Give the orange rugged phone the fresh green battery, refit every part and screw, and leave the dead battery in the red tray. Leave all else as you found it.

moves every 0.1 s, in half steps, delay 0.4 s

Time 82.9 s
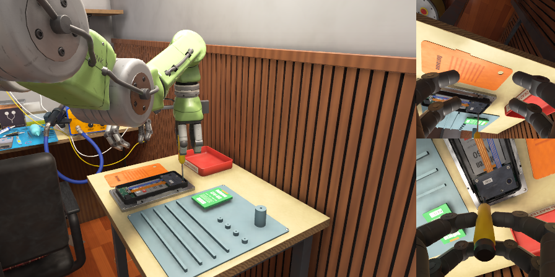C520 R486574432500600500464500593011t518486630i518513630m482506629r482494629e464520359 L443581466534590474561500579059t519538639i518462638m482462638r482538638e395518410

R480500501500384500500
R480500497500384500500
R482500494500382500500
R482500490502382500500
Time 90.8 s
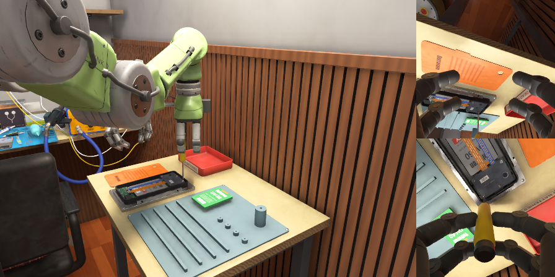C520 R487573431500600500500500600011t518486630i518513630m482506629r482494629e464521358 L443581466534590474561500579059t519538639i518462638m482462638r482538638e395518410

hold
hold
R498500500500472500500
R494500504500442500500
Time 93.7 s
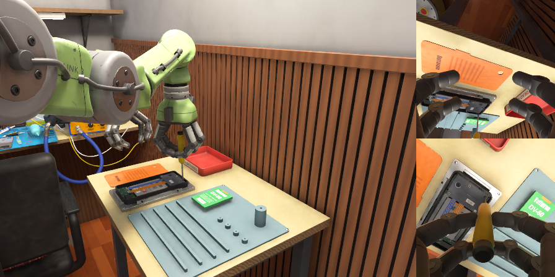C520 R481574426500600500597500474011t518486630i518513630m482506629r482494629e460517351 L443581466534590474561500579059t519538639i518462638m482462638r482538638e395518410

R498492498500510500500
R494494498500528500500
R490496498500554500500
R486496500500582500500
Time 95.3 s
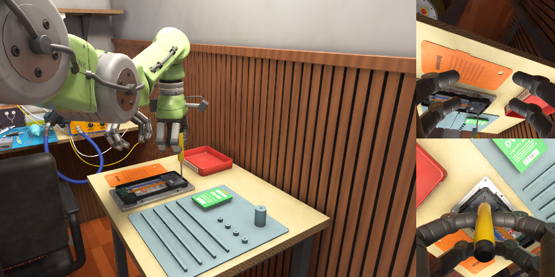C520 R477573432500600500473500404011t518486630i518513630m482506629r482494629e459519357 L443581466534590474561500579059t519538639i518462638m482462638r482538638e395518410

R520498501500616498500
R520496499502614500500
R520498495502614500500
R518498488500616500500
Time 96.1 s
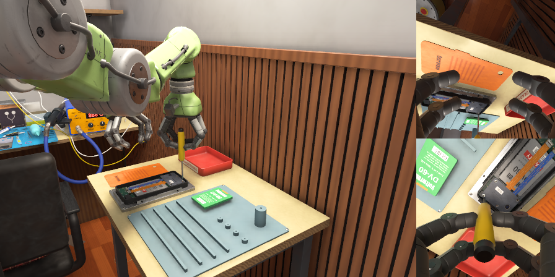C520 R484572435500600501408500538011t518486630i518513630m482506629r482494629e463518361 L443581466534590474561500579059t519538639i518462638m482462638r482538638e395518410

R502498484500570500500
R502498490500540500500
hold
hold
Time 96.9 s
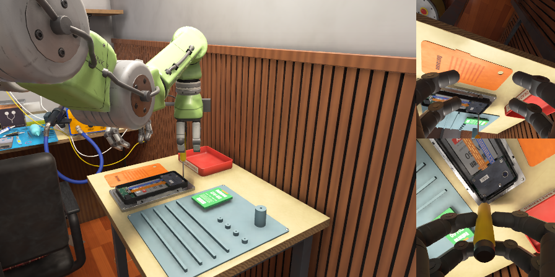C520 R487572431500600500501500600011t518486630i518513630m482506629r482494629e464521358 L443581466534590474561500579059t519538639i518462638m482462638r482538638e395518410

R498500496
R496502496
R496504496
R498504496
R500504496
R500504498
hold
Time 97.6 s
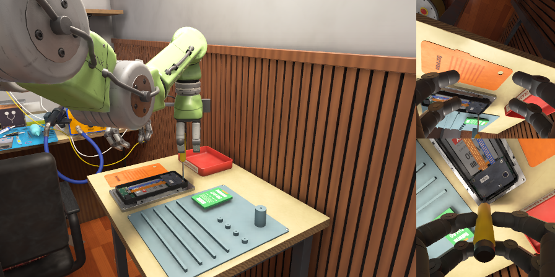C520 R487573431500600500500500600011t518486630i518513630m482506629r482494629e464521357 L443581466534590474561500579059t519538639i518462638m482462638r482538638e395518410

hold
hold
R498500500500474500500
R494500504500444500500
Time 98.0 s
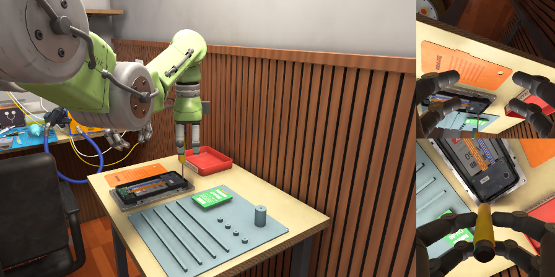C520 R487574431500600500500500600011t518486630i518513630m482506629r482494629e464522357 L443581466534590474561500579059t519538639i518462638m482462638r482538638e395518410

R492500510500414500500
R490500512500394500500
R488500510500384500500
R484500508500384500500
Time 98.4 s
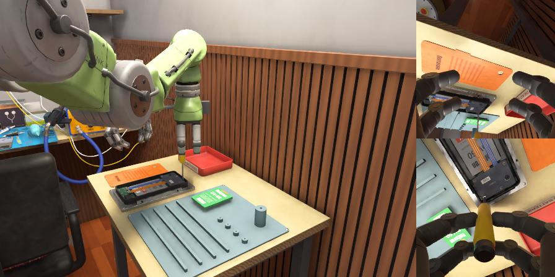C520 R487574431500600500488500599011t518486630i518513630m482506629r482494629e464521358 L443581466534590474561500579059t519538639i518462638m482462638r482538638e395518410

R482500504502382500500
R482500502502382500500
R482500496500382500500
R480500493500382500500
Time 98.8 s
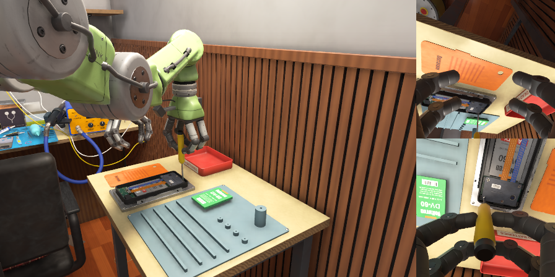C520 R484574434500600500416500554011t518486630i518513630m482506629r482494629e463518360 L443581466534590474561500579059t519538639i518462638m482462638r482538638e395518410

R482500490500382500500
R484500486500384500500
R488500482500384500500
R491500480500382500500
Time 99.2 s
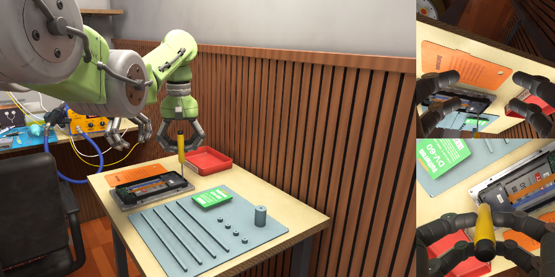C520 R481574435500600500402500481011t518486630i518513630m482506629r482494629e462518360 L443581466534590474561500579059t519538639i518462638m482462638r482538638e395518410

R495500478500382500500
R499500478500382502500
R503500478500382502500
R507500480500382500500
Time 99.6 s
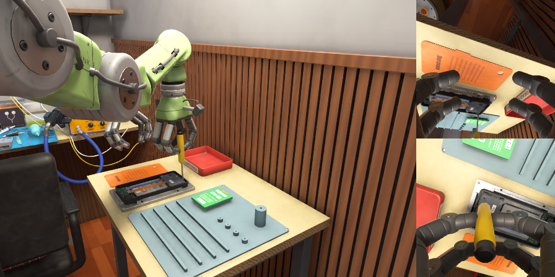C520 R478574432500600500450500413011t518486630i518513630m482506629r482494629e460519358 L443581466534590474561500579059t519538639i518462638m482462638r482538638e395518410

R510500482500382500500
R514500484500384500500
R516500486500382500500
R516500490500386500500
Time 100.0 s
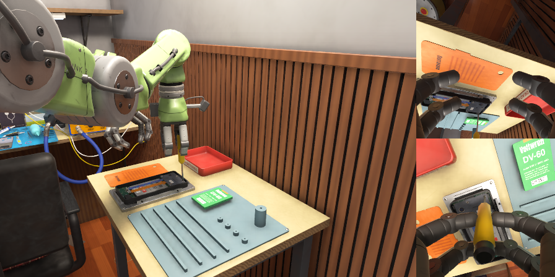C520 R477574428500600500535500406011t518486630i518513630m482506629r482494629e459519354 L443581466534590474561500579059t519538639i518462638m482462638r482538638e395518410

R514500494500404500500
R510500496500430500500
R504496496500470500500
R498494496500502500500
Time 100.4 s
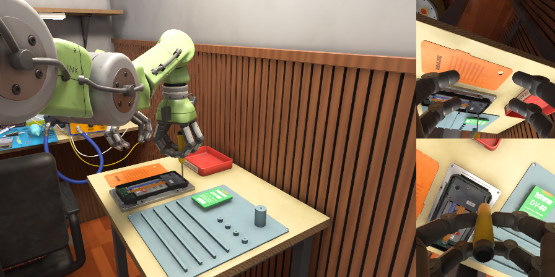C520 R481574426500600500597500475011t518486630i518513630m482506629r482494629e460518351 L443581466534590474561500579059t519538639i518462638m482462638r482538638e395518410

R498492498500512500500
R498490498500510500500
R494492498500528500500
R490496498500554500500
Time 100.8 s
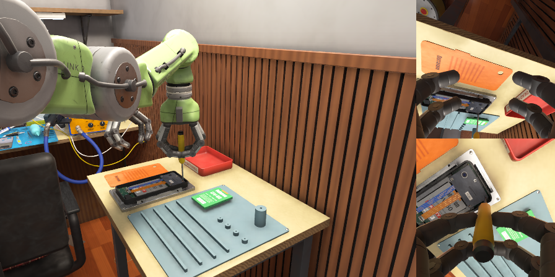C520 R482574425500600500600500504011t518486630i518513630m482506629r482494629e461516351 L443581466534590474561500579059t519538639i518462638m482462638r482538638e395518410

R486498500500582500500
R484498504500602500500
R484498508500612500500
R486498512502616500500
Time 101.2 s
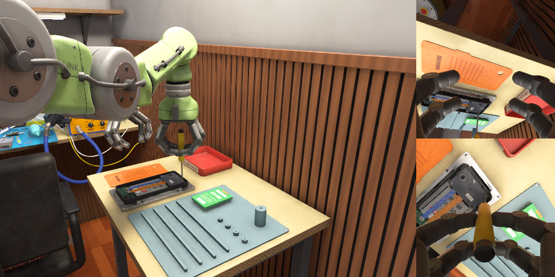C520 R481573426500600500599500486011t518486630i518513630m482506629r482494629e460516351 L443581466534590474561500579059t519538639i518462638m482462638r482538638e395518410

R488498514502616500500
R492496514500616500500
R496496514500616500500
R502498516500616500500
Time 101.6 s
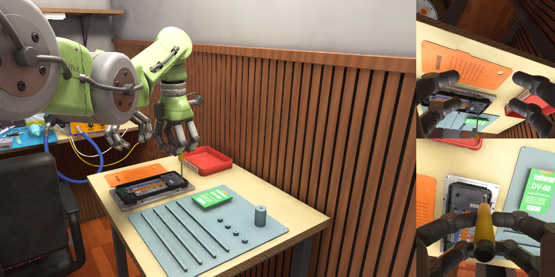C520 R478573427500600499563500422011t518486630i518513630m482506629r482494629e459518353 L443581466534590474561500579059t519538639i518462638m482462638r482538638e395518410

R506498516500614500500
R510498514502614500500
R512498512502616500500
R514498508500616500500
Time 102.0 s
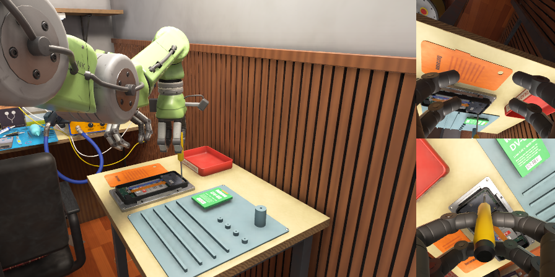C520 R477572431500600500483500401011t518486630i518513630m482506629r482494629e459519356 L443581466534590474561500579059t519538639i518462638m482462638r482538638e395518410

R518496504500616500500
R520496503500616500500
R520496499500616500500
R520498493500614500500
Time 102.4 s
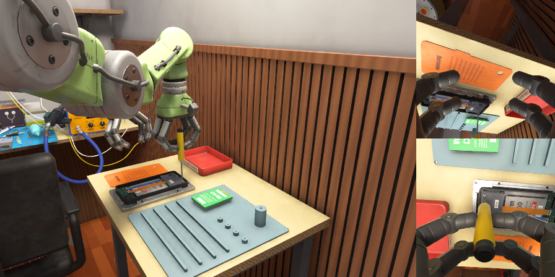C520 R479573435500600500415500447011t518486630i518513630m482506629r482494629e460518359 L443581466534590474561500579059t519538639i518462638m482462638r482538638e395518410

R518498488500614500500
R516498484500616500500
R512498482500616500500
R511498480500612500500
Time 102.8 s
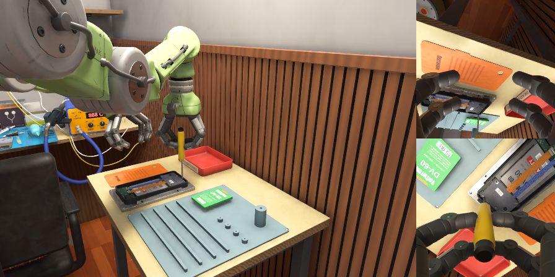C520 R483572436500600500404500529011t518486630i518513630m482506629r482494629e462517361 L443581466534590474561500579059t519538639i518462638m482462638r482538638e395518410

R507498480500594500500
R502498484500570500500
R500498490500540500500
hold
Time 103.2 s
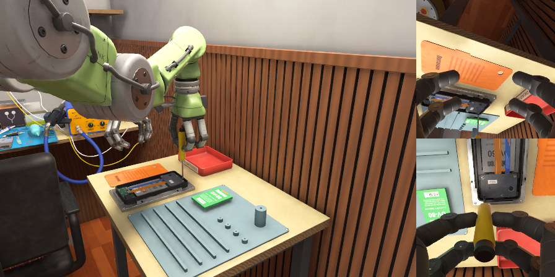C520 R487572432500600500467500594011t518486630i518513630m482506629r482494629e464520359 L443581466534590474561500579059t519538639i518462638m482462638r482538638e395518410

hold
hold
hold
hold
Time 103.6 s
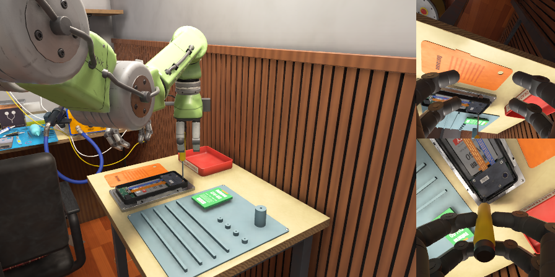C520 R487572431500600500501500600011t518486630i518513630m482506629r482494629e464521357 L443581466534590474561500579059t519538639i518462638m482462638r482538638e395518410

hold
R500500496
R498504496
R498504496
R498504498
R500504498
hold
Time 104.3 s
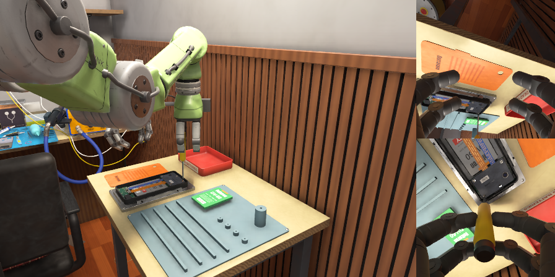C520 R487573431500600500500500600011t518486630i518513630m482506629r482494629e464521357 L443581466534590474561500579059t519538639i518462638m482462638r482538638e395518410

R500500496
hold
hold
R496500500500474500500
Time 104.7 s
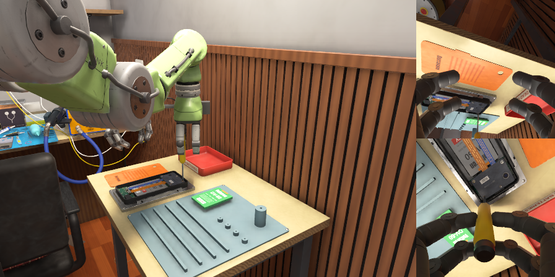C520 R487574431500600500500500600011t518486630i518513630m482506629r482494629e464522357 L443581466534590474561500579059t519538639i518462638m482462638r482538638e395518410

R494500506500444500500
R492500510500416500500
R492500512500394500500
R488500510500384500500
R484500508500382500500
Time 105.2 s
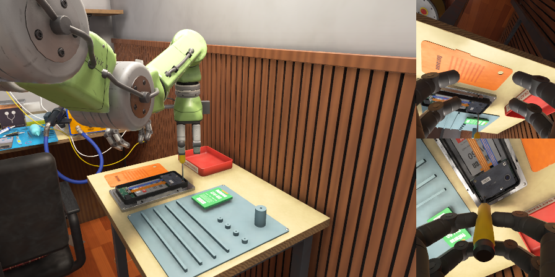C520 R486574431500600500487500599011t518486630i518513630m482506629r482494629e464522357 L443581466534590474561500579059t519538639i518462638m482462638r482538638e395518410

R482500504502382498500
R482500502502382500500
R482500496500384500500
R482500494500382500500
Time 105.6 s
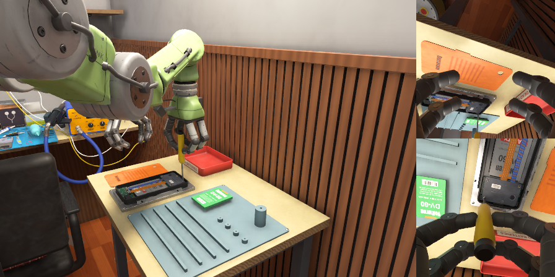C520 R484574434500600500416500554011t518486630i518513630m482506629r482494629e463518360 L443581466534590474561500579059t519538639i518462638m482462638r482538638e395518410

R482500490500382500500
R484500486500382500500
R486500482500384500500
R491500480500382500500
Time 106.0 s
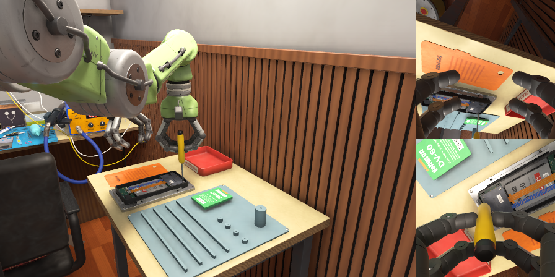C520 R481574435500600500402500481011t518486630i518513630m482506629r482494629e462518360 L443581466534590474561500579059t519538639i518462638m482462638r482538638e395518410

R495500478500382500500
R499500478500382502500
R503500478500384502500
R507500480500384500500
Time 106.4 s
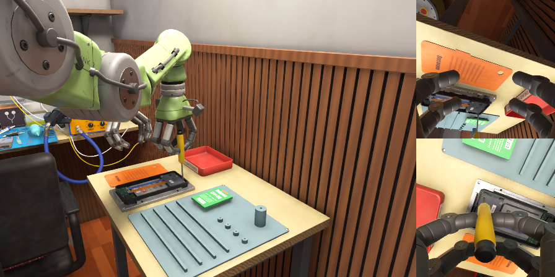C520 R478574432500600500451500413011t518486630i518513630m482506629r482494629e460519358 L443581466534590474561500579059t519538639i518462638m482462638r482538638e395518410

R510500482500382500500
R514500484500382500500
R516500486500382502500
R516500490500386500500
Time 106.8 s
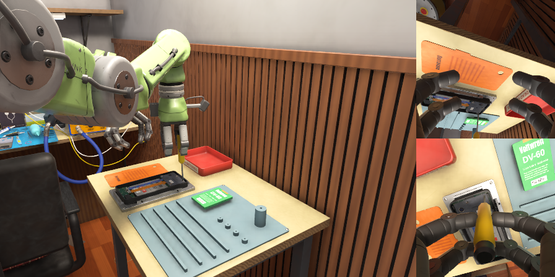C520 R477574428500600500534500406011t518486630i518513630m482506629r482494629e459520354 L443581466534590474561500579059t519538639i518462638m482462638r482538638e395518410

R514500494500404500500
R510500496500430500500
R504496496500470500500
R500494496500502500500
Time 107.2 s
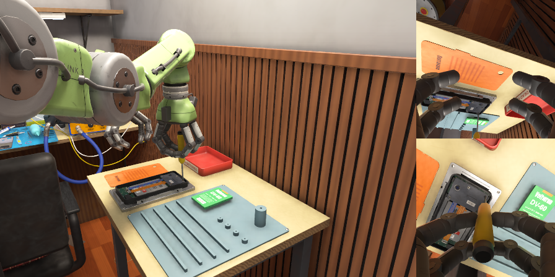C520 R481574426500600500594500465011t518486630i518513630m482506629r482494629e460518352 L443581466534590474561500579059t519538639i518462638m482462638r482538638e395518410

R498492498500512500500
R498490498500510500500
R494492498500528500500
R490496498500554500500
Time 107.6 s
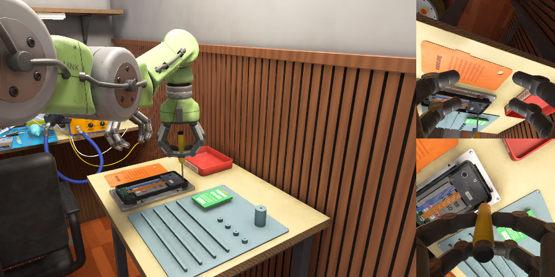C520 R482574425500600500600500504011t518486630i518513630m482506629r482494629e461517351 L443581466534590474561500579059t519538639i518462638m482462638r482538638e395518410

R486498500500582500500
R484498502500602500500
R482498508500612500500
R484498512502616500500
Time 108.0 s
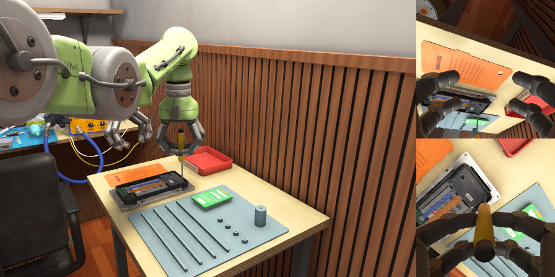C520 R481572426500600500599500486011t518486630i518513630m482506629r482494629e460516351 L443581466534590474561500579059t519538639i518462638m482462638r482538638e395518410

R488498514502616500500
R492496514500616500500
R498496516500616500500
R502498516500614500500
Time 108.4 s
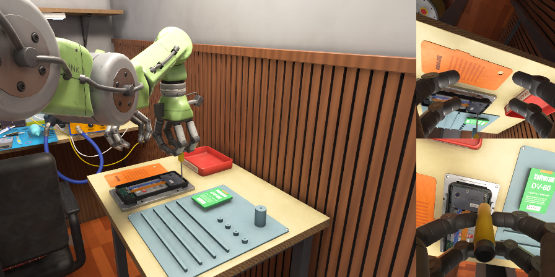C520 R478572427500600499563500423011t518486630i518513630m482506629r482494629e459518352 L443581466534590474561500579059t519538639i518462638m482462638r482538638e395518410

R506498516500614500500
R508496514500616500500
R512496512502616500500
R516498508502616500500
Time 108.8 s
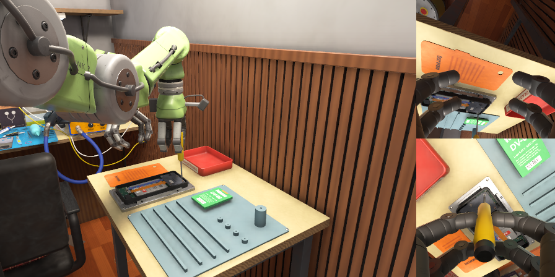C520 R477572431500600500483500401011t518486630i518513630m482506629r482494629e459519356 L443581466534590474561500579059t519538639i518462638m482462638r482538638e395518410

R518498504500616500500
R520498503500616500500
R520498499500616500500
R520498493500616500500
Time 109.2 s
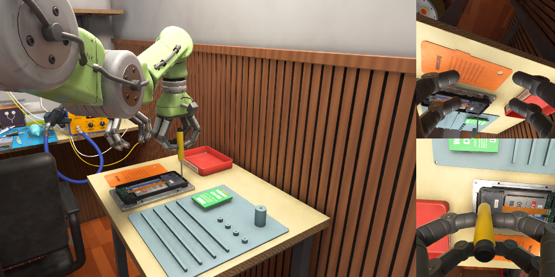C520 R479572435500600500415500447011t518486630i518513630m482506629r482494629e460518359 L443581466534590474561500579059t519538639i518462638m482462638r482538638e395518410

R518496488500616500500
R516496484500614500500
R512498482500614500500
R511498480500612500500
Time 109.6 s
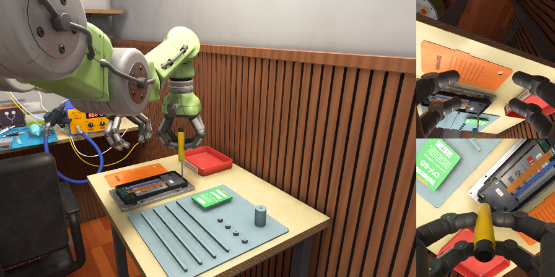C520 R483572436500600500404500529011t518486630i518513630m482506629r482494629e462517361 L443581466534590474561500579059t519538639i518462638m482462638r482538638e395518410

R507498480500594500500
R504498484500570500500
R500498490500540500500
hold
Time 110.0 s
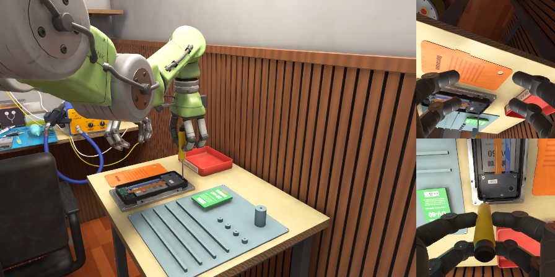C520 R486572433500600500458500591011t518486630i518513630m482506629r482494629e464519359 L443581466534590474561500579059t519538639i518462638m482462638r482538638e395518410

hold
hold
R500498498500500500500
hold
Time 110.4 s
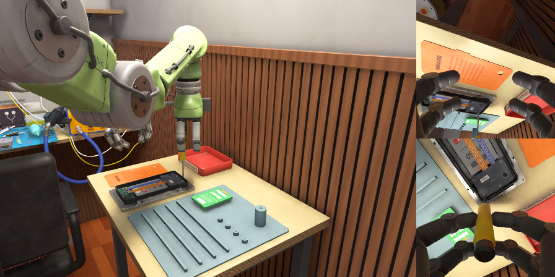C520 R487572431500600500500500600011t518486630i518513630m482506629r482494629e464521357 L443581466534590474561500579059t519538639i518462638m482462638r482538638e395518410

R500498496
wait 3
R498500498
R498504498
R498504496
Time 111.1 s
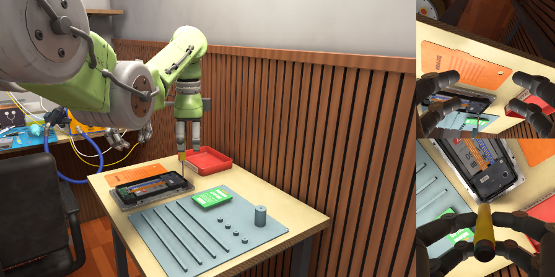C520 R487572431500600500500500600011t518486630i518513630m482506629r482494629e464521357 L443581466534590474561500579059t519538639i518462638m482462638r482538638e395518410

R500504496
R500504496
R500504498
hold
hold
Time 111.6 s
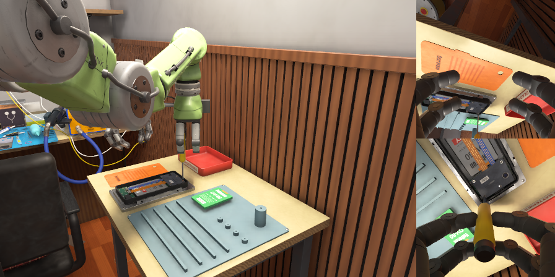C520 R487573431500600500500500600011t518486630i518513630m482506629r482494629e464522357 L443581466534590474561500579059t519538639i518462638m482462638r482538638e395518410

hold
R498500500500474500500
R496500506500444500500
R494500510500416500500
R492500512500396500500
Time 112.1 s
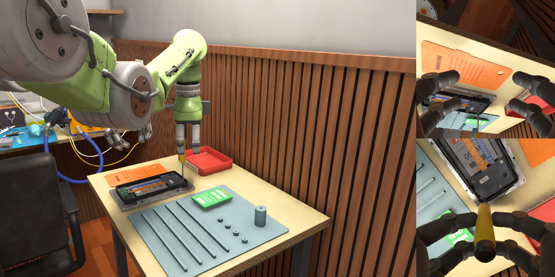C520 R487574431500600500500500600011t518486630i518513630m482506629r482494629e464522357 L443581466534590474561500579059t519538639i518462638m482462638r482538638e395518410

R488500512500386500500e496492512
R484500510500384500500
R480500505500384500500
R478500501502384500500
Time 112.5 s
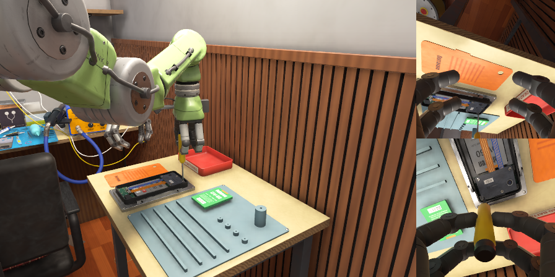C520 R486574432500600500465500594011t518486630i518513630m482506629r482494629e464520359 L443581466534590474561500579059t519538639i518462638m482462638r482538638e395518410

R480498495502384500500
R480500491500384500500
R480500489500384500500
R482500486500384500500
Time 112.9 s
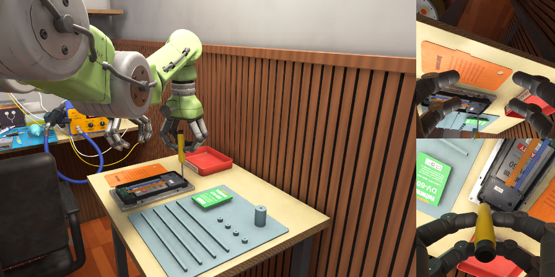C520 R482574435500600500403500526011t518486630i518513630m482506629r482494629e462518361 L443581466534590474561500579059t519538639i518462638m482462638r482538638e395518410

R486500482500384500500
R491500478500384502500
R495500476500384502500
R499500476500384500500
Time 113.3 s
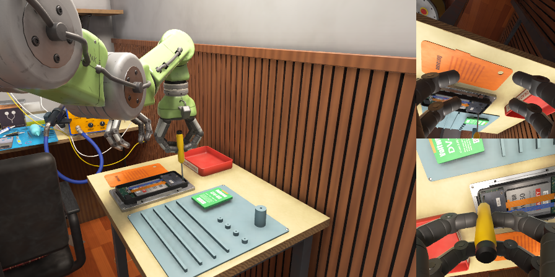C520 R479574435500600500412500453011t518486630i518513630m482506629r482494629e460519360 L443581466534590474561500579059t519538639i518462638m482462638r482538638e395518410

R503500476500384500500
R507500478500384500500
R511500480500384502500
R514500482500384502500
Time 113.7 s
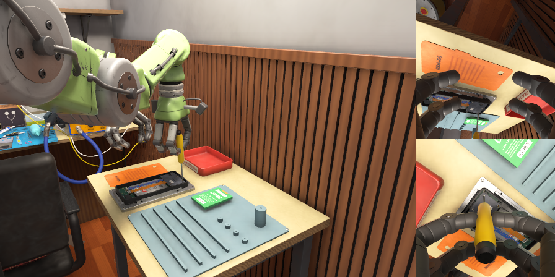C520 R477574430500600500488500401011t518486630i518513630m482506629r482494629e459521355 L443581466534590474561500579059t519538639i518462638m482462638r482538638e395518410

R516500486500384500500
R518500488500388500500
R516500492500406500500
R512500496500430500500
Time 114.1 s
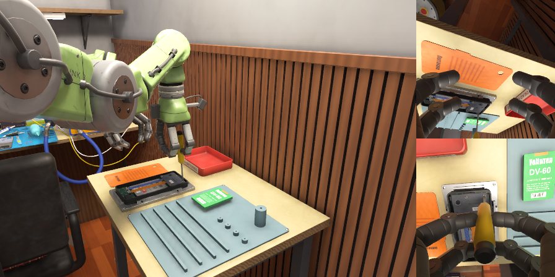C520 R478574427500600500558500419011t518486630i518513630m482506629r482494629e459521352 L443581466534590474561500579059t519538639i518462638m482462638r482538638e395518410

R504498498500470500500
R498496498500504500500
R498494496500512500500
hold
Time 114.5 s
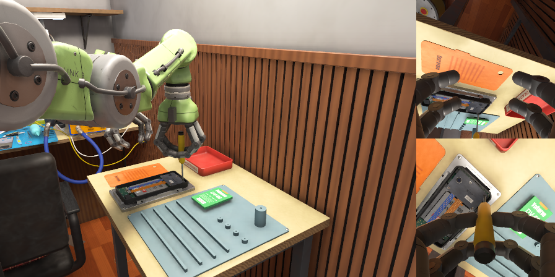C520 R482574425500600500599500484011t518486630i518513630m482506629r482494629e460519351 L443581466534590474561500579059t519538639i518462638m482462638r482538638e395518410

R500496498
hold
hold
hold
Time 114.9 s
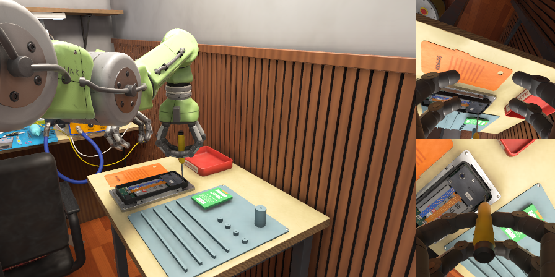C520 R482573425500600500600500493011t518486630i518513630m482506629r482494629e461518351 L443581466534590474561500579059t519538639i518462638m482462638r482538638e395518410

hold
hold
hold
hold
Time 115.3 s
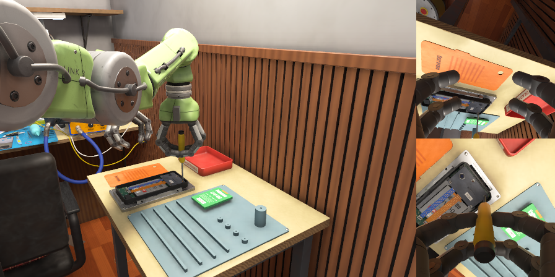C520 R482573425500600500600500493011t518486630i518513630m482506629r482494629e461518351 L443581466534590474561500579059t519538639i518462638m482462638r482538638e395518410

hold
hold
hold
hold
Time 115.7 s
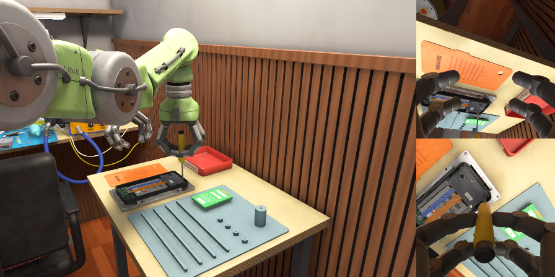C520 R482573425500600500600500493011t518486630i518513630m482506629r482494629e461518351 L443581466534590474561500579059t519538639i518462638m482462638r482538638e395518410

R502498498
hold
hold
hold
